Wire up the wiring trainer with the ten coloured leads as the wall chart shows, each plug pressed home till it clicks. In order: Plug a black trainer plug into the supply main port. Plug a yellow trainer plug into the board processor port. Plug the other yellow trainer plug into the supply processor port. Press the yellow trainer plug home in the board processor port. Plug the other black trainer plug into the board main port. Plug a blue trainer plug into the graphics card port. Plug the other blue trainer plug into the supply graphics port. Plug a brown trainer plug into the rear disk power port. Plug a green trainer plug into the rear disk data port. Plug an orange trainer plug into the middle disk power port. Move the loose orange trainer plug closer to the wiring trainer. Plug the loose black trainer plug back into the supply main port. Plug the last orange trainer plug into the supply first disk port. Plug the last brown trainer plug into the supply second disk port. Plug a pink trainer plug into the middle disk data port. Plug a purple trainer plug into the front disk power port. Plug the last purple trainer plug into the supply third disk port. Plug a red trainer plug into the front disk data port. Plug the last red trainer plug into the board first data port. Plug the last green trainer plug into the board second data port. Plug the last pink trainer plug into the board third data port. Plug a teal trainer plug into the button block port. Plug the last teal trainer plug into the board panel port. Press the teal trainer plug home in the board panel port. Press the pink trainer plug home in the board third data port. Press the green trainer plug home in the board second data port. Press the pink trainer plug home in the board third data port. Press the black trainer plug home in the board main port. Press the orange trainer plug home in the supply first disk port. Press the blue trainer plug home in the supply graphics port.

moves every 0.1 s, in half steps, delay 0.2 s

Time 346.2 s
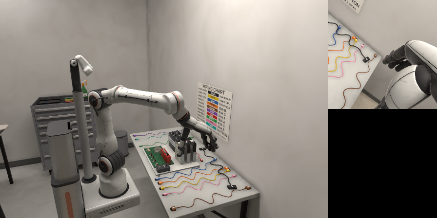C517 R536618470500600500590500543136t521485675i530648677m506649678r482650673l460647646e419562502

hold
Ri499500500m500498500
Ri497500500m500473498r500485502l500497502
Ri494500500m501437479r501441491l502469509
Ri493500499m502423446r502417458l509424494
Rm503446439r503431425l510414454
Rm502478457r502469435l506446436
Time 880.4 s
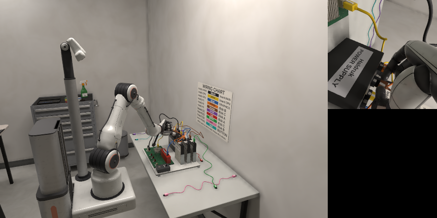C517 R522663627589534532465503594007t526546654i525584656m509564588r485562580l469559572e449557516

R514490460495514503500
R514500460495514503500t501509496i501492496m500500501l501500500
R509506469496510505500
R506506482498506503500t501510496i502491496
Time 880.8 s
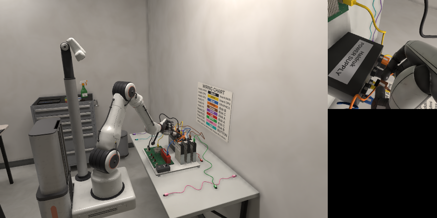C517 R524661620590536524472504596007t526546655i525584656m509564588r485561579l468560571e447554512

R503502490t501509496
R501500496500502500500t501507497i501493497
hold
hold
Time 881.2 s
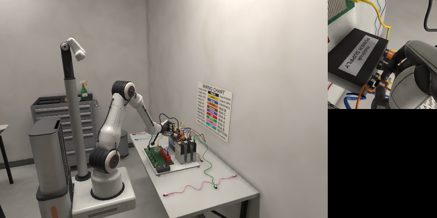C517 R526663616590539519477506597007t526546655i526584656m509564589r485561579l468560571e447553511

hold
R497498498499500494500
R497498498499500489500
R497500498497500485500
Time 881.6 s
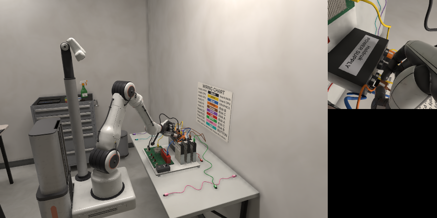C517 R526663616590539519477506597007t526546655i525584656m509565589r485561579l468560571e447554511

R497502498495500483500
R497502498499500489500
R500502497
R500502497
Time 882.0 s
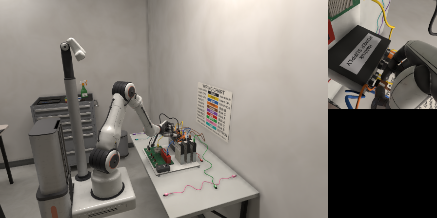C517 R526662616593532518478509597007t526546655i525584656m509565589r485561579l468560571e447555513

R500504497
R498504499
R498504499
hold
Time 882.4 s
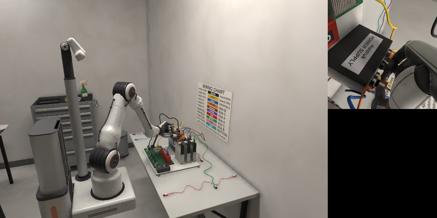C517 R526663615594528518478510597007t526546655i525584656m509565589r485561579l468560571e447556514

Rt501510496i502492496l501499501
Rt501511495i502490495
Rt501513494i502488494
Rt501515494i502486493
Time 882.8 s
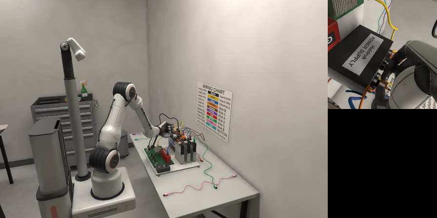C517 R526664616594528518478510597007t525546655i525584656m509565589r485561579l468560571e447556515

Rt502517492i503484491
R498502496502500501500
R498506496503500502500t502519491i503482491
R501508496505502504500
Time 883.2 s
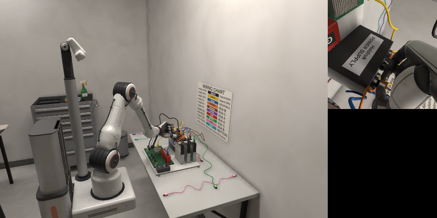C517 R526664616594528518478510597007t525546655i525584656m509565589r485561579l469559572e447556515

R501508496505502504500
R499508494
R499508494500500500500
R501506496
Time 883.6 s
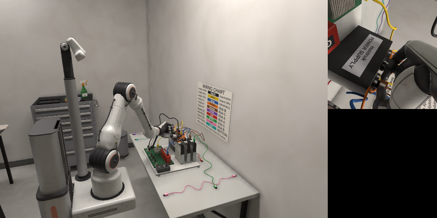C517 R526664616594529518479507597007t523546655i525584657m509565589r485561579l469559572e448556515

R502502494
hold
hold
hold
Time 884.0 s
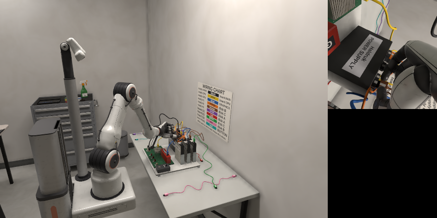C517 R526664616594529519479506597007t522546655i525585657m509565589r485561579l469559572e448556515

hold
Rt505519492i504482490
hold
R501502496
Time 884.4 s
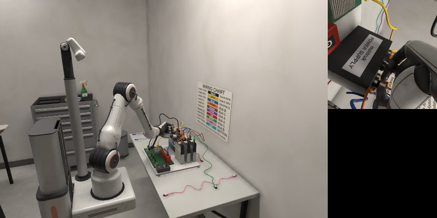C517 R526664616594529519478506597007t523546655i525585657m509565589r485561579l469559572e448556515

R500500497
R500498497
hold
R500498497
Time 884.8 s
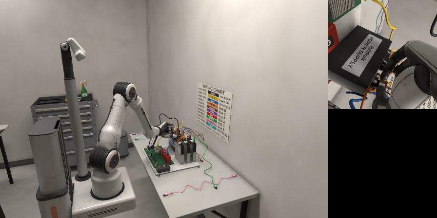C517 R526664616594529519479507597006t524547655i527585657m509565589r485561579l469559572e448556515

hold
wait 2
Rt502509496i501490495
Rt499500500i500499500l500500501
Rt500499500i500501500l500500501
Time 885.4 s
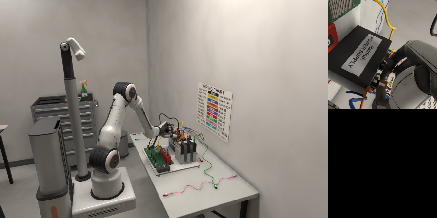C517 R526664616594530518479507597006t525547655i527585657m509565589r485561579l469559572e447556515

Rt500498500i500502500l501500500
Rt501497500i500503500l501500500
Rt500495500i499506500m500499504r500499502l501499502
R501496498500494503500t500497499m500499508r501495505l500499505
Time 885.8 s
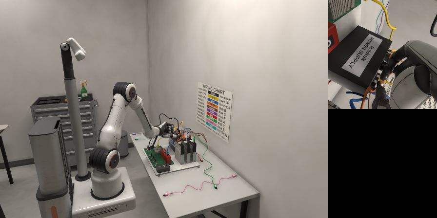C517 R526664616594530518479507597008t525546655i527586657m509565589r485561579l468559572e447556515

R501494496501488508500i498503499m500499508r500499507l501498504
R502492494503482512500m500500509r500499505l501498507
R502494494502480514500t500501500m500499507r500502506l501499505
R502494494502482514500m500499507r500501505l500500504
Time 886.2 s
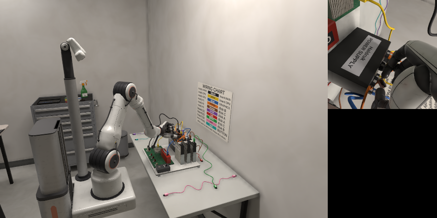C517 R526664616591533524473505596014t525542654i525591657m509563597r486559585l469557577e448555513

R502496494501486511500i500499500m500500503r500500503l501500502
Rm500500502r500499502l501500502
Rm500500501r500499502l501500502
Rr500499502l500500502
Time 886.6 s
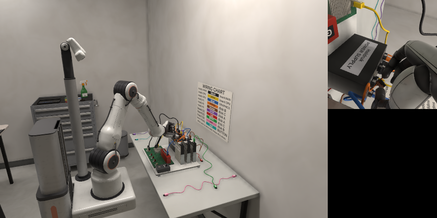C517 R526663616585540535461502592012t525543654i525591657m509562604r486559590l469556582e450553508

Rr500499502
Rl501499501
Rr500499501
hold
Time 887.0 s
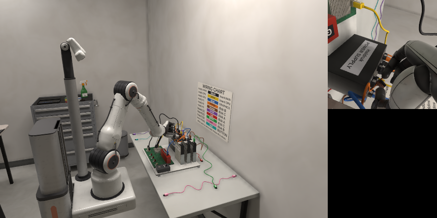C517 R526663616585540535461502592012t525543654i525591657m509562605r486558593l469556584e451553508

hold
hold
hold
hold
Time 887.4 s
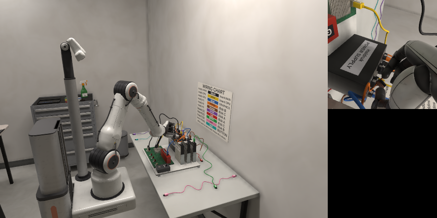C517 R526663616585540535461502592012t525543654i525591657m509562605r486557594l470555585e451553508

hold
hold
hold
R497492498499498507500t500501500i500498500
R494486498499496514500i500498499
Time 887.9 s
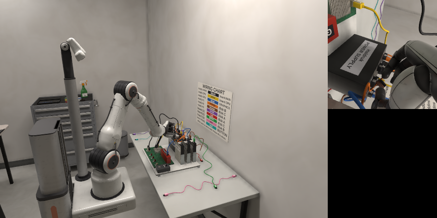C517 R526663616585540535461502592012t525543654i525591657m509562605r486557594l470555585e451553508

R498482499498494522500t500506498i500494497m500500497r500500497l500501497
R501484498497492526500t500501500i500498500m500500501r499500500l500500499
R506486499497494526500t500504499i501496499m500500498r500500498l500500498
R506490499499494524500t500498501i500502501m500500502r500500502l500500502
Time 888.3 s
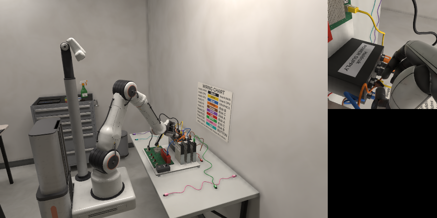C517 R525662616580548537459499591009t525545654i525588656m509562604r486557593l470555584e450552505

R506492499500494523500
R504492498500496523500i499502501
R506494499497496523500
R506494499497494523500
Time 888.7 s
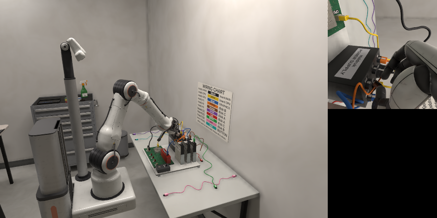C517 R525661616568562539455493589008t525546654i525588656m509562605r486557593l469556584e452551502

R508494499499494524500
R506494499500494526500
R507492501498492529500
R507494501498492532500
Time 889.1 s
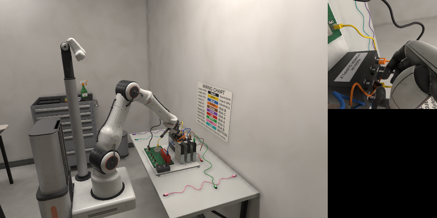C517 R526660617555573540453487587009t525545654i525588656m509562605r486557594l469556585e455552502

R512494502497492536500
R510496503497492539500
R515496504496490540500
R516500505497490539500
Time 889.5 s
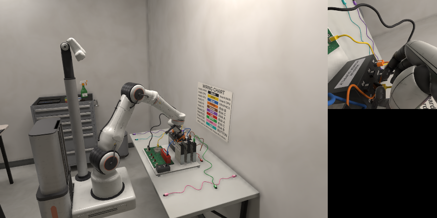C517 R526660617537583541452480585009t525545654i525588656m509562605r486557594l469556585e462556504

R514512508499494527500
R508522512500498513500
R503520510502500504500
R501512506
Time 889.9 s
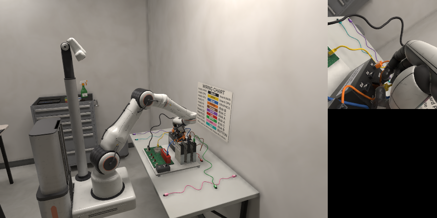C517 R529661618510591539453470583009t525545654i525588656m509562605r486557594l469556585e473565509

R499506502
R499504502
hold
R498500499
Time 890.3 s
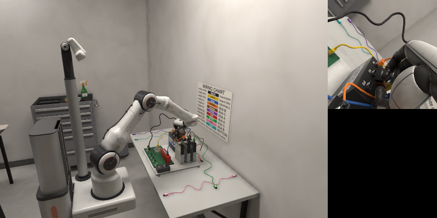C517 R529665620507592540454468583009t525545654i525588656m509562605r486557594l469556585e475568511

hold
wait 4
R497500498
hold
hold
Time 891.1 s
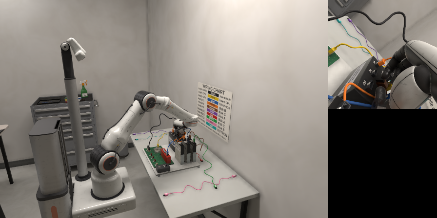C517 R529666621507591540454468583009t525545654i525588656m509562605r486557594l469556585e475568511

hold
R500496497t500506500i501495500
hold
R501496498i501495500
Rt500502500i500495500
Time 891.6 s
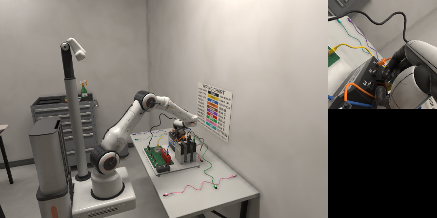C517 R529666621507591540454468583005t525548654i525586657m509562605r486557594l469556585e475568511

Rt500502500i500495500
Rt500498500i500499500
Rt500504498i501495497m500500499r500500498l501500498
Rt501510495i502490494m500500495r500500496l501500496
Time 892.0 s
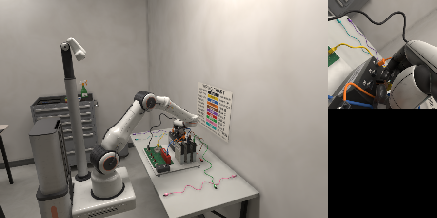C517 R529666621507591540454468583000t525551655i526582657m509562605r486557594l469556585e475568511

Rt501514494i502486493r500500496
Rm500500495r500500496l501501496
Rm500500496r500500496l501501496
Rm500500496r500501496
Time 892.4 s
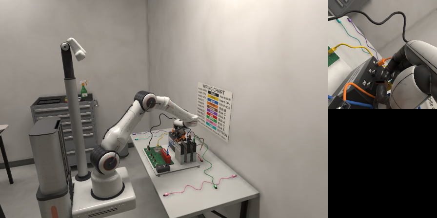C517 R529666621507591540454468583000t524552654i526580656m509562600r486557590l470556581e475568511

Rt502513494m500500496r500501496l500501497
Rm500500496r500501496l500501497
Rm500500496r500501496l500501497
R500490497m500500496r499501496l500501497
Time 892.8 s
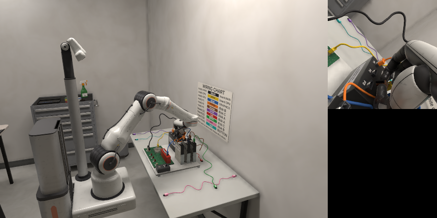C517 R529666621507591540454468583000t524552654i526580656m509562596r486557585l470557577e475568511

R500480497501500498500
R501466498504500495500m500501497r499502498l500501498
R506454499505500494500
R520438501506502492500
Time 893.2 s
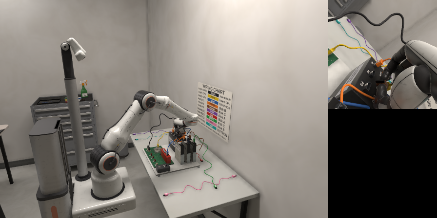C517 R529663621508591540454467582000t524552654i526580656m509562591r486558581l469559573e475567511

R541428500507506491500m500501500r500502499
R562430499511514493500
R579442494511524499500
R578460485511532506500
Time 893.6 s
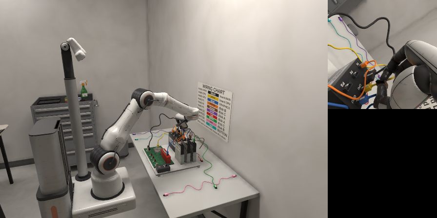C517 R536650622515588545455466582000t524552654i526580656m509563589r486561579l469559572e472564508

R573468479511540512500
R561476472509544515500
R549482467509544517500
R539484464508544519500
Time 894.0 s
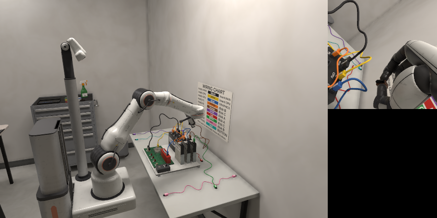C517 R553642619520586546479458588000t524552654i526580656m509564589r486561579l469559572e474563505

R533488462508544519500
R527490460508544519500
R524494457507544521500
R521494458505544522500
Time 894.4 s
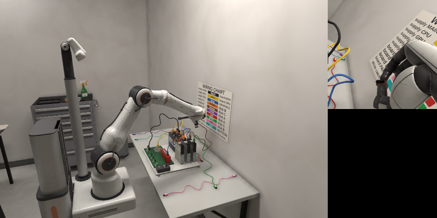C517 R562639612522587545514452586000t524552654i526580656m509564589r486561579l469559572e470559500

R518496458508544522500
R515496458508544522500
R512498459507542521500
R512498459507542521500
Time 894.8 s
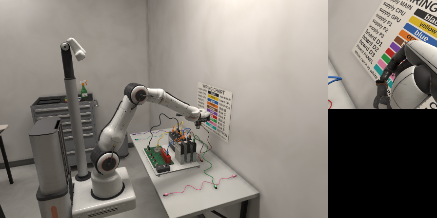C517 R566638605521588544544452576000t524552654i526580656m509564589r486561579l469559572e465555497

R510500459507542523500
R508500458507544523500
R507500459508542522500
R504502460508542522500
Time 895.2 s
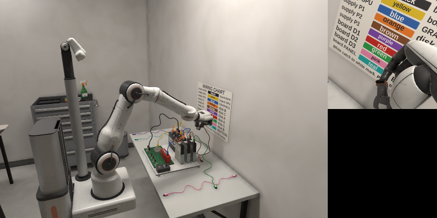C517 R570638595519588543576459551000t524552654i526580656m509564589r486561579l469559572e460551494

R507502459510544523500
R504504460510544523500
R501506460509542525500
R498504460509542525500
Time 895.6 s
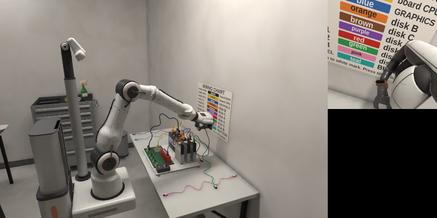C517 R572638587518588545594471520000t524552654i526580656m509564589r486561579l469559572e456549492

R498506460510544526500
R497506462511542524500
R497506462510542526500
R497508462510542526500
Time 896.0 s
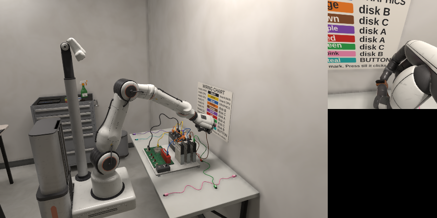C517 R573640579516587547599489487000t524552654i526580657m509564589r486561579l469559572e454548492

R496508463510542526500
R494508462510542526500
R493508464512544527500
R492510465512542527500
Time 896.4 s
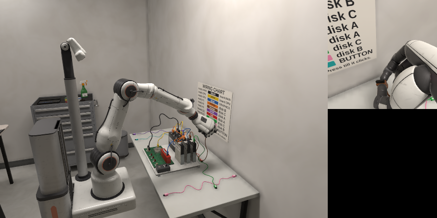C517 R572641571515585550590510457000t524552654i526580657m509564589r486561579l469559572e454548492

R491510467512540527500
R491508473508532522500
R494504485503514512500
hold
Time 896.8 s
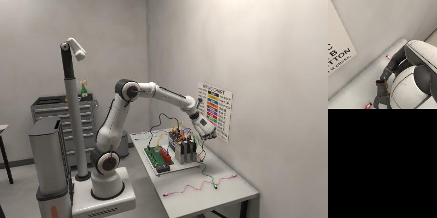C517 R571643564515583554569530434000t524552654i526580657m509564589r486561579l469559572e456549492

hold
hold
R494504485504518511500
R490510471510534523500
